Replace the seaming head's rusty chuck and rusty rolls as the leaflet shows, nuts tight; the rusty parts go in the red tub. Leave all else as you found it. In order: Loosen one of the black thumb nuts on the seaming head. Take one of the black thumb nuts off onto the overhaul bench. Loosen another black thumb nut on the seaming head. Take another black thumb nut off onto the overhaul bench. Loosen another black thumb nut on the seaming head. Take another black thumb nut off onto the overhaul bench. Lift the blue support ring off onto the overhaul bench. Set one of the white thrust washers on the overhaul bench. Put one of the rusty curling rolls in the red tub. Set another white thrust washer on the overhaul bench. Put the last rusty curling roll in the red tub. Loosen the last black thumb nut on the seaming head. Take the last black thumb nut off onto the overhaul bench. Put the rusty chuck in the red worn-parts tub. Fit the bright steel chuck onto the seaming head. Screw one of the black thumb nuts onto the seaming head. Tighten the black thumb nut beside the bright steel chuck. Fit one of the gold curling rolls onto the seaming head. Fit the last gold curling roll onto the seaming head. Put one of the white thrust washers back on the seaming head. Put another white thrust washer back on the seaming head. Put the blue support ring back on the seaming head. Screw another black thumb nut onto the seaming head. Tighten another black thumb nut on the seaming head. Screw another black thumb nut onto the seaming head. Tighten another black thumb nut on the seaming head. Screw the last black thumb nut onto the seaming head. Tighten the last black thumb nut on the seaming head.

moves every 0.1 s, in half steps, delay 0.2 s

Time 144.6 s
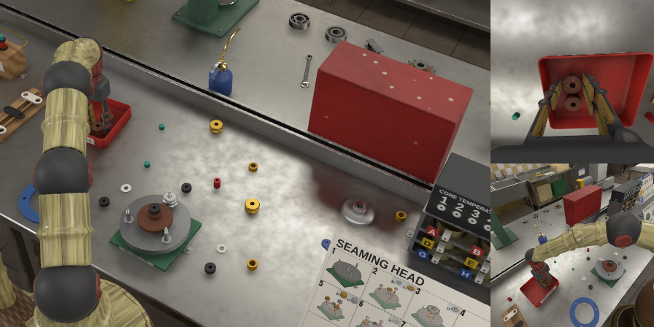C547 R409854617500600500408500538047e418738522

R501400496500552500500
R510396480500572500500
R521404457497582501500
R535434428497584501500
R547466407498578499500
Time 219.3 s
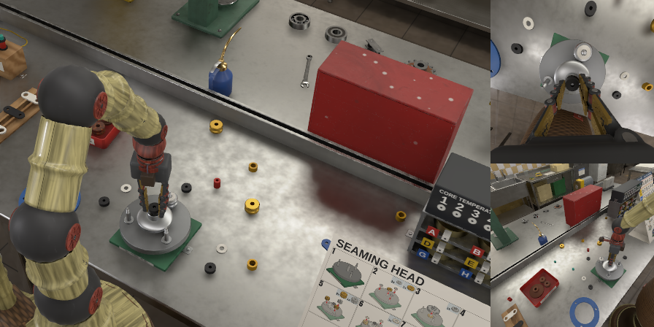C547 R461834521500600500599500489034e440686456

R501496498500454500500
R501496498500410500500
R499496497502384501500
R499498497502380501500
R500498496500380500500
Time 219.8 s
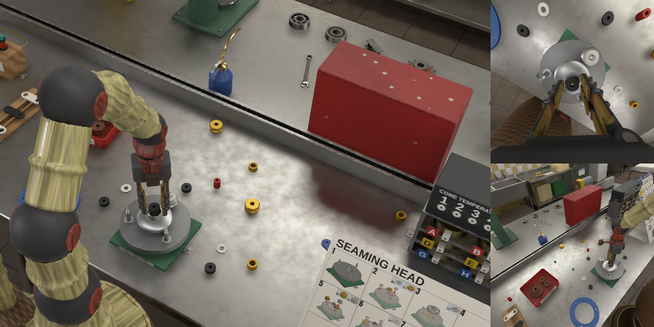C547 R461834521500600500596500529037e440686456

R501498496500378500500
R501496498500378500500
R501496498502380501500
R499496497500380500500
R500496496500378500500
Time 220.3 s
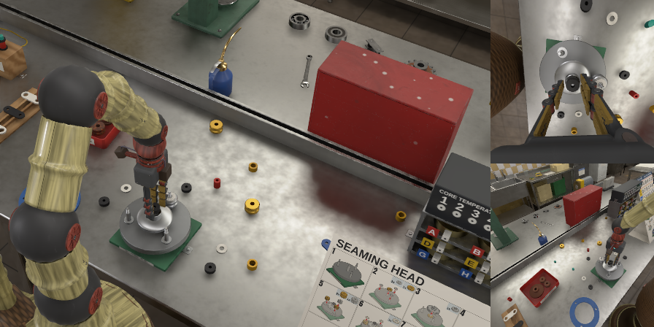C547 R461834521500600500522500597037e440686456

R501498496500378500500
R501498496502380501500
R501498498502380501500
R499496497500378500500
R499496497501378498500
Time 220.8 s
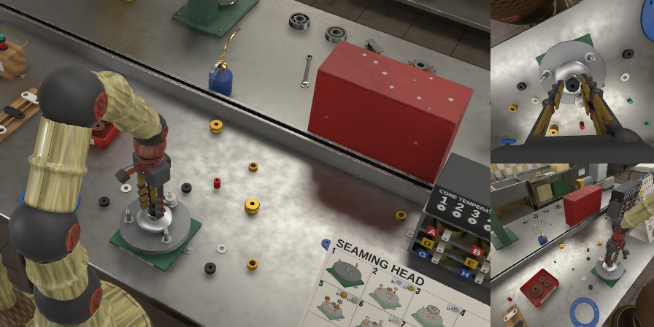C547 R461834521500600500420499560037e440686456

R501496498501378498500
R501498496500380500500
R501498496500380500500
R499498497502380501500
R499496497502378501500
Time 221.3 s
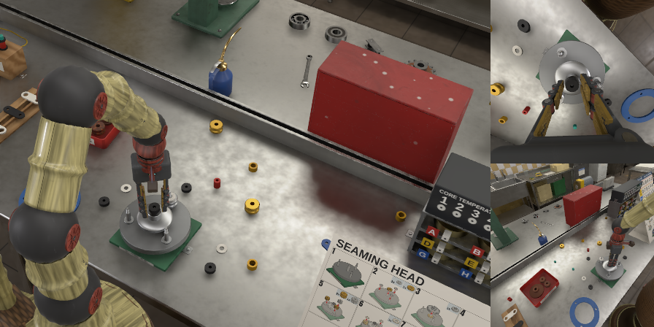C547 R461834521500600500408500461037e440686456

R500496496500378500500
R501496496501380498500
R501498498500380500500
R499498497500386500500
R499496497500426500500
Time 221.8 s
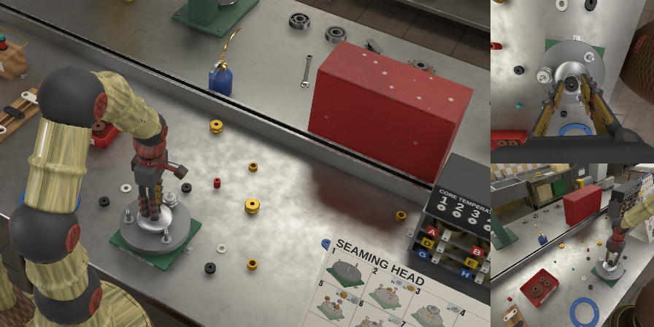C547 R461834521500600500488500401037e440686456

R499496497502468501500
hold
hold
hold
R501496498500502500482
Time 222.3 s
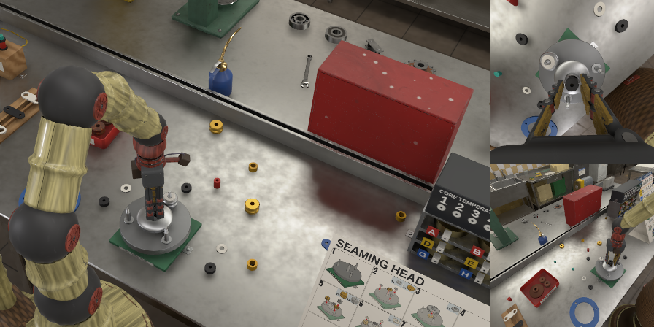C547 R461834521500600500521500402037e440686456

hold
hold
R500498496
hold
hold
hold
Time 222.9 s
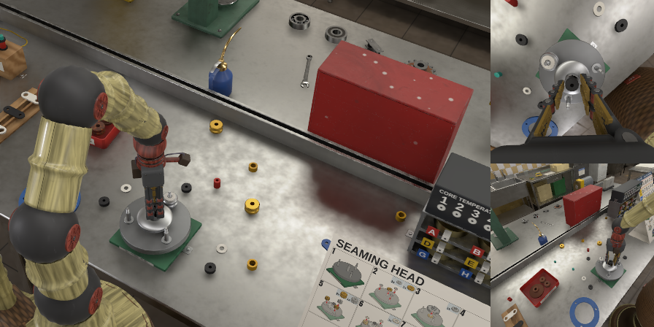C547 R461834521500600500520500402031e440686456

hold
hold
hold
R500496494500524500500
R500496494500568500500
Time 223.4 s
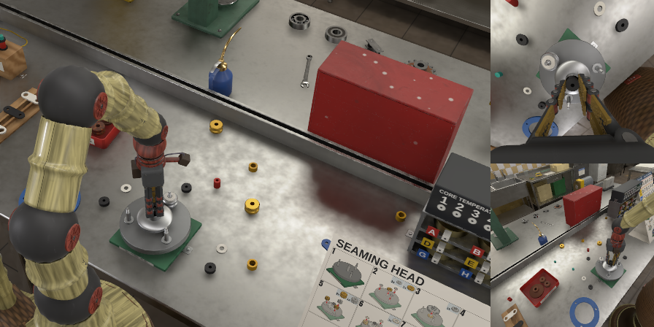C547 R461834522500600500520500402027e440686456

R500496494498606499500
R500496494498620499500
R500496494500622500500
R500496494500622500500
R500496494497622501500
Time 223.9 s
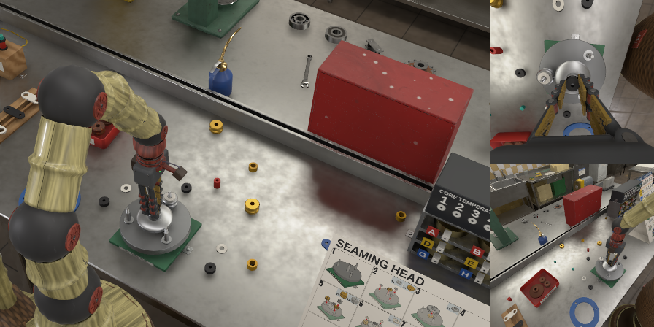C547 R461834522500600501452501412027e439686455

R498496493497622501500
R498496493499624502500
R498496493499624502500
R498496493499624502500
R498496493499622502500
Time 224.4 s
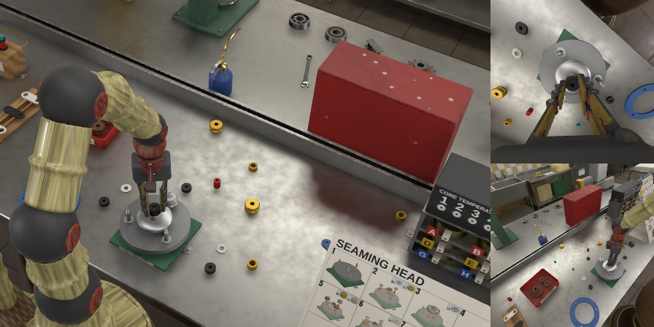C547 R461834522500600501400500498027e439686455

R498496495499622502500
R498496495499622502500
R498496495499624502500
R498496495499624502500
R497496497499622502500
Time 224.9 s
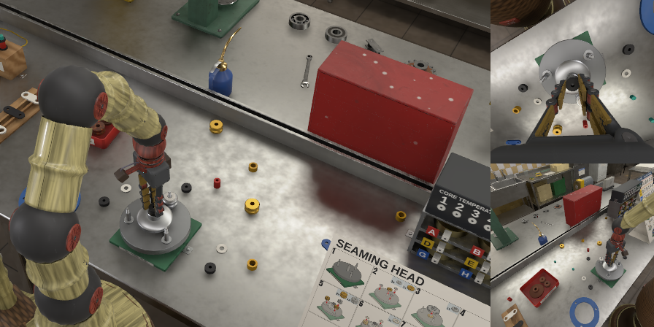C547 R461834522501600500457500590027e439686456

R497496497501622503500
R497496497501622503500
R497494497501624503500
R499494497500624500500
R499494497500622500500
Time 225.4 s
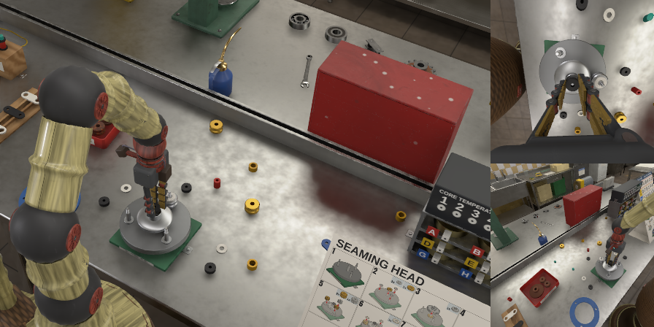C547 R461834521500600500547500588027e440686456

R499494497500622500500
R499494497500622500500
R501494498500596500500
R501494498502552501500
hold
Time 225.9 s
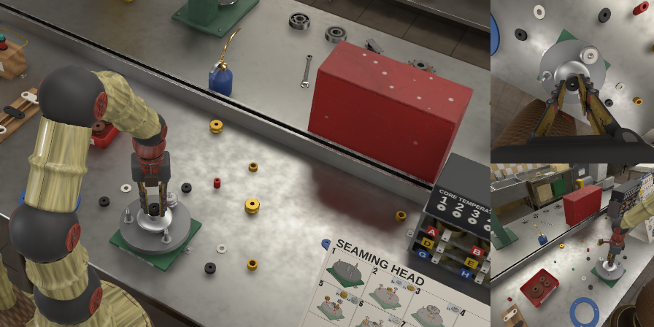C547 R461834521500600500600500503027e440686456

hold
hold
hold
R501494496500500500511
hold
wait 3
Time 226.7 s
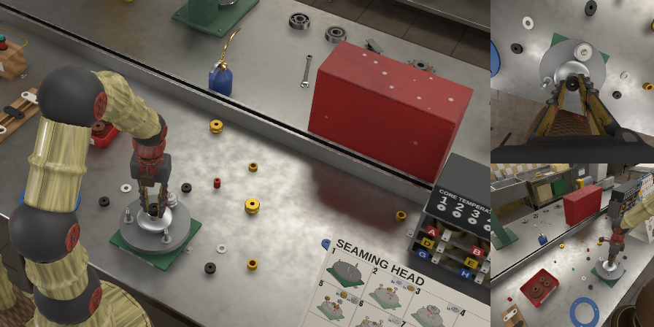C547 R461834521500600500599500489027e440686456

hold
R499498497500492500500
R499498497500452500500
R499498497500410500500
R499498497500384500500
